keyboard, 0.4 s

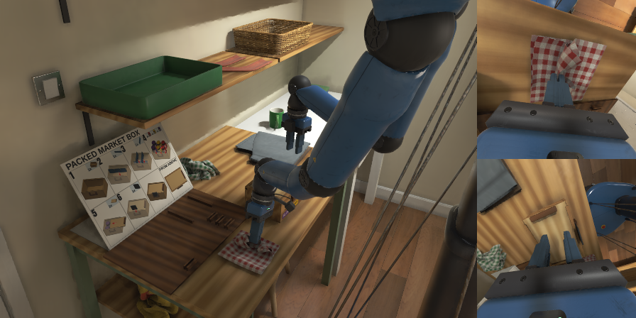R 200 609 1188, 0 100 0, 69 0 -73, 30. L 55 782 907, -16 95 -26, -49 -30 -82, 3. Base. Camera 815, 0 48 88, 100 0 0

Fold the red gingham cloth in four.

L> d1 r1 w1 i3 l1 z14
